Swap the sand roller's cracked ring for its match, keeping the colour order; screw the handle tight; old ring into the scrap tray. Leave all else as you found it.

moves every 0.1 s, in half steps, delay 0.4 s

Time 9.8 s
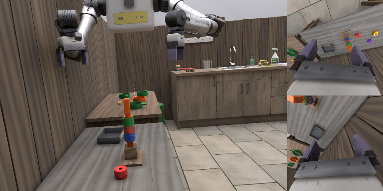C510 R422504473501600500430501428094e400486547 L533507498497600499455497411094e594466554

hold
B500500503
B501500510
B503500519
B504500530
B505500540
B507499549
B508499557
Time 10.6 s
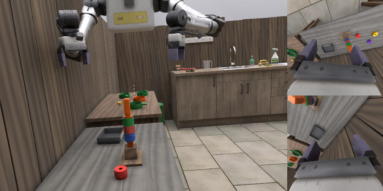C510 R424504472501600500432501427094e401486546 L535507498497600499456497410094e595466555

B509499565
B510499572
B511498577
B511497580
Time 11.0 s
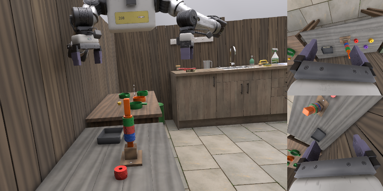C510 R442504464501600500441501419094e409486536 L549507504497600498467498405094e601466566

B511496584
B512495585
B512494586
B511494585
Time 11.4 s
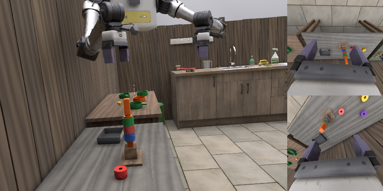C510 R470504456501600501456501410094e426485520 L568507514497600498485497401094e608466587

B510494584
B509494580
B508493575
B507493569
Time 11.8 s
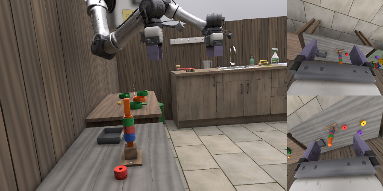C510 R512504454501600501482501402094e450485505 L590507536498600497512497401094e610466614

B506494563
B505495555
B504495547
B503496538
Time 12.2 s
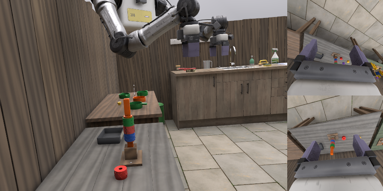C510 R545504461501600501504501400094e474485496 L603507559498600497534497406094e605466639

B502497528
B501498517
B501499507
hold
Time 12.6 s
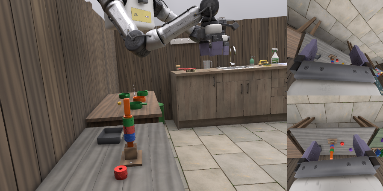C510 R566504470500600501520501402094e491485494 L608507575499600496548497412094e598466656

hold
hold
hold
hold
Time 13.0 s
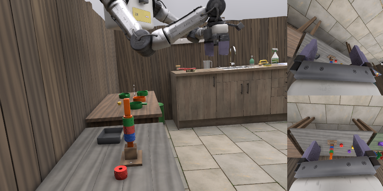C510 R571504473501600501524501403094e497485494 L609507580499600496552497414094e594466662

hold
R499500499
R498500493496496499500
R495500487491492497500e485498483
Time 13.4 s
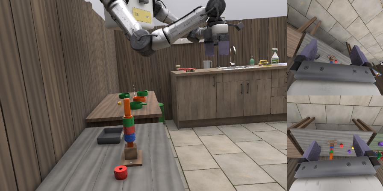C510 R571504473501600501524501403094e497486494 L609507580499600497551497414094e594466662

R492500479486486495500e475494474
R489500473484482493500e466492466
R486500471481476493500e459490459
R481504471479472494500e450486453
R475506471474468495500e442482448
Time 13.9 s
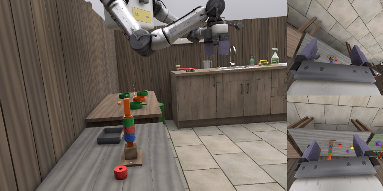C510 R571504471502600498526498404094e496485492 L609507580499600497551497414094e594466662

R469510474474462498500e435476444
R461516477476458499500e428472443
R451522482477454501500e420464444
R440530488479450505500e415458445
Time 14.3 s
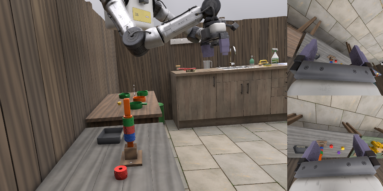C510 R568504466506599487538486409094e487483484 L609507580499600497551498414094e594466662

R429538494483448509500e412450445
R417544501489448512500e411444449
R403548507493450516500e408438455
R389550513498450517500e408434460
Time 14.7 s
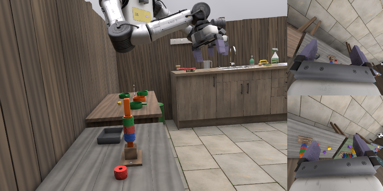C510 R560507461514595471564469430094e473477473 L609507580499600496551497414094e594465662

R377548519502454518500e410430467
R368544524506458520500e412426474
R361538528511462521500e419424481
R361532531515468519500e423422485
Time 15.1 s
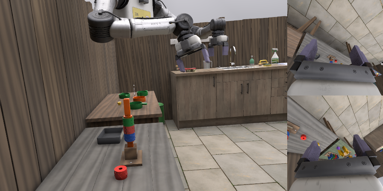C510 R546514461518593468585468457094e454466463 L609507580499600496551497414094e594465662

R364524534516474518500e430426492
R371514535517478516500e436430498
R382508535517482514500e443436502
R398502533516486512500e455446504
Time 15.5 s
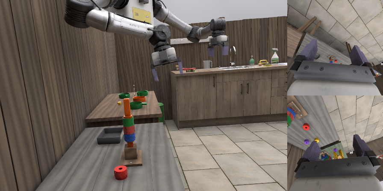C510 R521524465515596475597481487094e436451457 L609507580499600496551497414094e594465662

R413498531514490511500e465454505
R430494528512494508500
R445494520509496505500
R465496514507498504500
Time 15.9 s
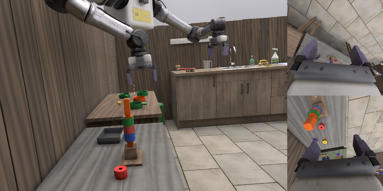C510 R490528474506599490600494505094e423437457 L609507580499600496551497414094e594466662

R482498508
hold
hold
hold
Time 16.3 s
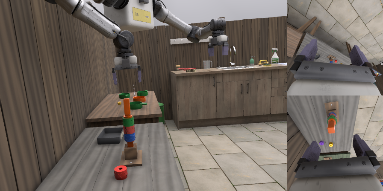C510 R475527479501600498599499510094e416428458 L609507580499600496551497414094e594466662

R501504499 L500504500
R501516499e501516499 L500516500e500516500
R500534500e501534499 L500534500e500534500
R501548501e501548499 L499548501e500546500
R499550501e501548499 L500550500e500546500
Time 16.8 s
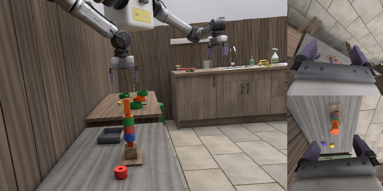C510 R473527480500600500599500510094e415427458 L609507580499600497551497414094e594466662

R500544500e500544500 L500544500e500546500
R500530500e497534500 L500530500e501536499
hold
hold
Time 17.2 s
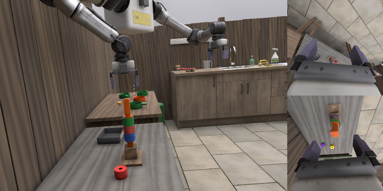C510 R473532480500600500599500510094e415433458 L609512580499600497551498414094e594471662

hold
hold
hold
R498520496500508500460
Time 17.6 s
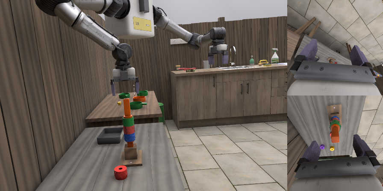C510 R473540480500600500599500510094e415440458 L609520580499600497551498414094e594478662

R498542493500514500460
R500560494500510500460
R500564497500504500460
R499556499500500500461
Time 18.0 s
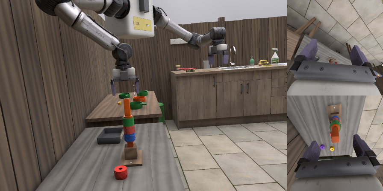C510 R473540480500600500599500510094e415440458 L609519580499600497551498414094e594478662

R499540499
R500522500
hold
hold
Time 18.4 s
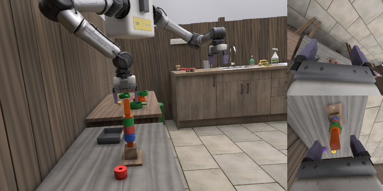C510 R473550479500600500600500504075e418447458 L609519580499600497551497414094e594478662

R499498499500500500460
R500500500500500500460
R500500500500500500464
hold
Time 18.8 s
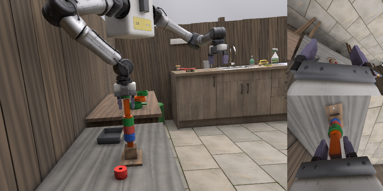C510 R472556479500600500600500504045e420451458 L609519580499600497551497414094e594478662

hold
hold
hold
hold
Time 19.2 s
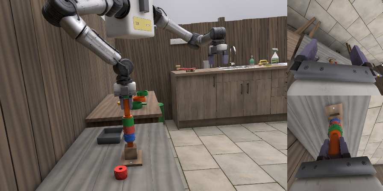C510 R472556479500600500600500504026e420450458 L609519580499600497551497414094e594478662

R500500500500454500500
R500500500500408500500
R500500500500384500500
R500500500500382500500
R500500500500382500500
R500500500500382500500
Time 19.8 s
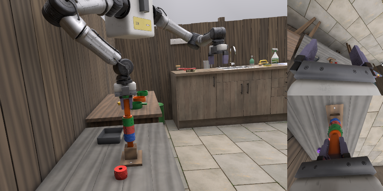C510 R472556479500600500599500514025e420450458 L609519580499600497551497414094e594478662

R500500500500380500500
R500500500500382500500
R500500500500382500500e510496495
R500500500500382500500
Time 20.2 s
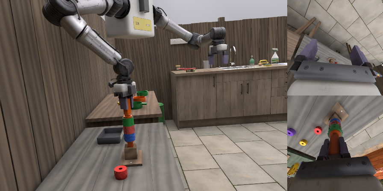C510 R473556479500600500548500588025e421450458 L609519580499600497551497414094e594478662

R500500500500382500500
R499500501500382500500
R499500501500380500500
R500500500500380500500
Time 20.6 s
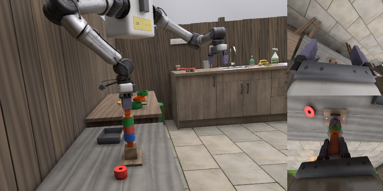C510 R473556479500600500477500597025e422449457 L609519580499600497551497414094e594478662

R500500500500382500500
R500500500500382500500e507494496
R499500501500382500500
R500500500500382500500
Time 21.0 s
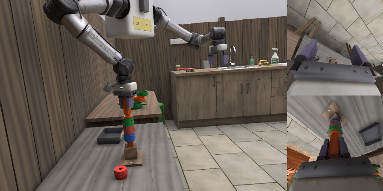C510 R473556479500600500408500539025e423449457 L609519580499600496551497414094e594478662

R500500500500382500500
R500500500500382500500
R499500501500382500500
R499500501500382500500e511492494
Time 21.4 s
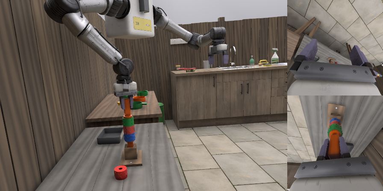C510 R473556479500600500405500467025e424448456 L609519580499600497551497414094e594478662

R500500500500382500500
R500500500500390500520
R499500499500428500500
R499500499500470500500
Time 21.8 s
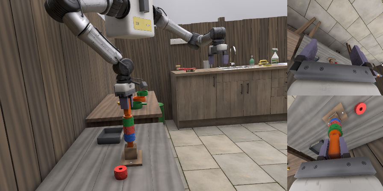C510 R473556479500600500470500405025e425447456 L609519580499600497551497414094e594478662

R500500500
hold
hold
R500500500500508500500
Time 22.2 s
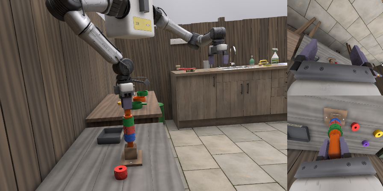C510 R473556479500600500530500405027e427446455 L609519580499600497551497414094e594478662

R500500500500544500500
R500500500500584500500
R500500500500606500500
R500500500500610500500
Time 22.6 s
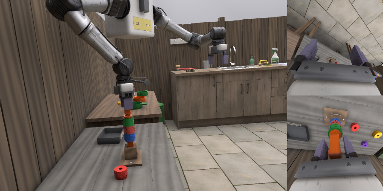C510 R473556479500600500533500405045e427446455 L609519580499600497551497414094e594478662

R500500500500612500500
R500500500501612501500
R500500500501610501500
R500500500500610500500
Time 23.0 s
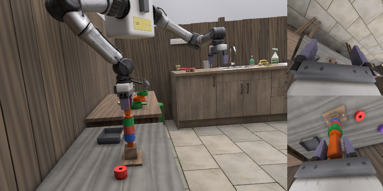C510 R473556479500600500485500401045e425447455 L609519580499600497551497414094e594478662

R500500500500612500500
R500500500500612500500
R500500500500612500500e500500500
R499500501500610500500
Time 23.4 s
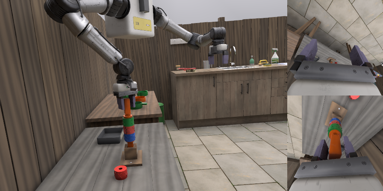C510 R473556479500600500414500449045e424448456 L609519580499600496551497414094e594478662

R500500500500610500500
R500500500500610500500
R500500500500612500500
R500500500500604500500
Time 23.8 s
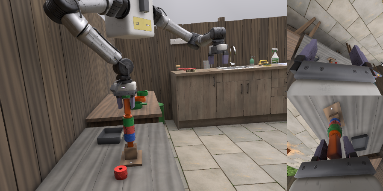C510 R472556479500600500403500525045e423448456 L609519580499600497551497414094e594478662

R500500500500568500500
hold
R500500500500504500500
R500500500501500501460
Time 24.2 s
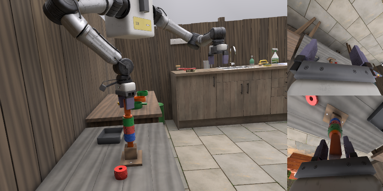C510 R473556479500600500449500586045e422449457 L609519580499600497551497414094e594478662

R500500500500500500460
R500500500500500500460
hold
R500500500500500500461
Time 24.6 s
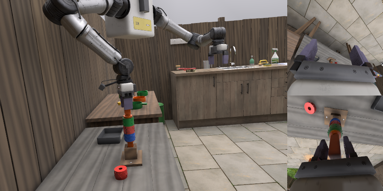C510 R472556479500600500467500595045e422449457 L609519580499600497551497414094e594478662

hold
hold
hold
hold
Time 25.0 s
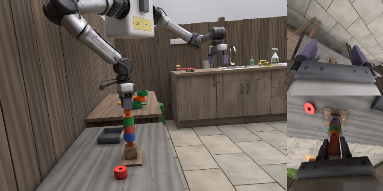C510 R472556479500600500468500595026e422449457 L609519580499600497551497414094e594478662

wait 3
R500500500500456500500
R500500500500412500500
R500500500500390500500
R500500500500390500500
R500500500500390500500e508492494
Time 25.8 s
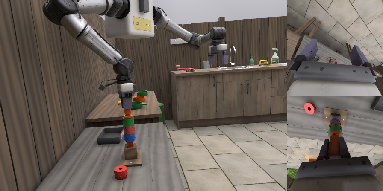C510 R473556479500600500466500594025e422449457 L609519580499600497551497414094e594478662

R500500500500388500500
R500500500500388500500
R499500501500388500500
R499500501500390500500
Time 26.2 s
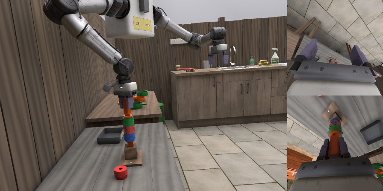C510 R473555479500600500415500553025e422449457 L609519580499600496551497414094e594478662

R499500501500390500500
R499500501500388500500
R499500501500388500500
R500500500500388500500
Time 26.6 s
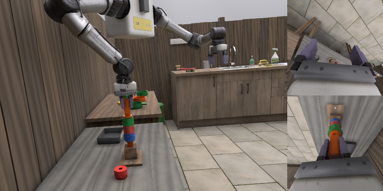C510 R473555479500600500403500477025e424448456 L609519580499600497551497414094e594478662

R500500500500388500500e510494495
R500500500501390501500
R500500500500396500520
R497500500500432500500
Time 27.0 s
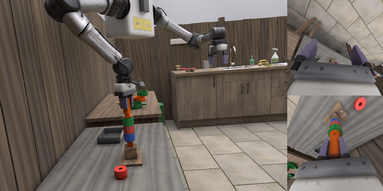C510 R473555479500600500456500410025e424447456 L609519580499600496551497414094e594478662

hold
hold
hold
hold
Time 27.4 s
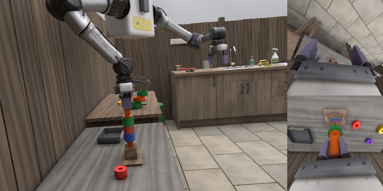C510 R473555479500600500528500404025e426446455 L609519580499600497551497414094e594478662

R501500501500506500500
R500500500500544500500
R500500500500584500500
R500500500500606500500
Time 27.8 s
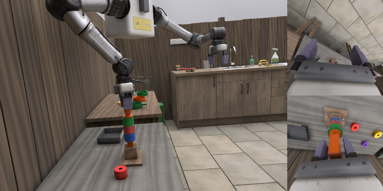C510 R472555479500600500533500405045e426446455 L609519580499600497551498414094e594478662

R500500500500610500500
R500500500500610500500
R500500500500612500500
R500500500500612500500
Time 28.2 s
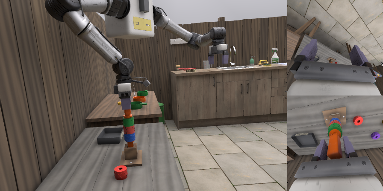C510 R472555479500600500494500400045e425446455 L609519580499600497551497414094e594478662

R500500500500612500500e500500500
R500500500500610500500
R503500500500610500500
R500500500500612500500
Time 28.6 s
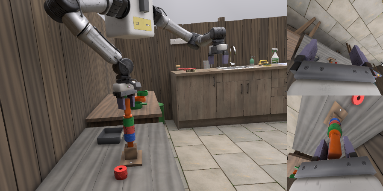C510 R472555479500600500425500433045e424447456 L609519580499600496551497414094e594478662

R500500500500612500500
R500500500500610500500
R500500500500610500500
R500500500500610500500
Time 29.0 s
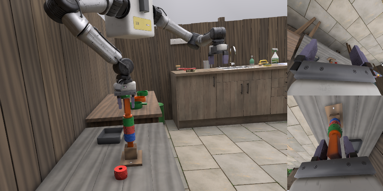C510 R473555479500600500400500495045e424448456 L609519580499600496551497414094e594478662

R500500500500612500500
R500500500501612499500
R500500500501610499500
R500500500500610500500e499498499
